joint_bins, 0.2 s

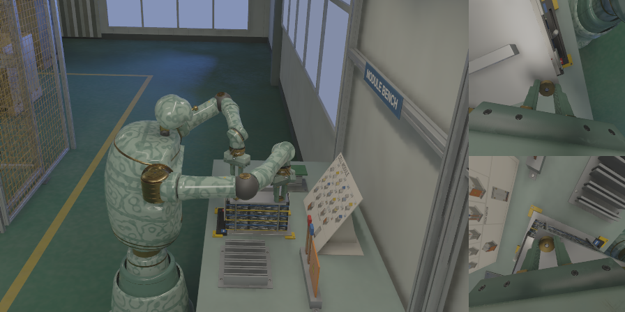R joints 104 11 -87 72 -127 116 79, 566 -37 183, 0 0 -100, -83 -56 0, 27. L joints 124 39 -106 126 -105 93 -71, 395 134 184, 0 -1 -100, -80 60 0, 27. Torso joints 254. Base. Camera 288 -1689 1155, 5 90 -43, 100 -4 2

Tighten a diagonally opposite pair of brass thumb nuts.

122 127 138 127 115 137 215 0 133 125 122 127 132 124 39 0 128 128 128 128
